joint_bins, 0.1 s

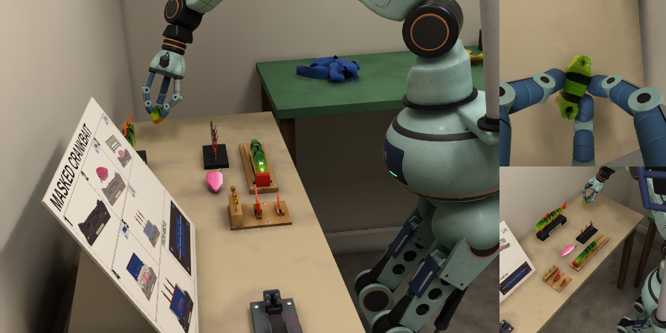R joints 27 45 76 40 48 -16, 613 -197 919, 35 31 -88, 79 -61 10, 16, tips 0 -25 147, 10 7 148, -10 7 147. Torso joints 274. Base. Camera 478 1419 1398, -5 -93 -38, -100 8 -6

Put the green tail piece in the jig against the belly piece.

131 119 145 131 128 111 2 128 128 128 128 128 128 128 128 128 128 128 128 128
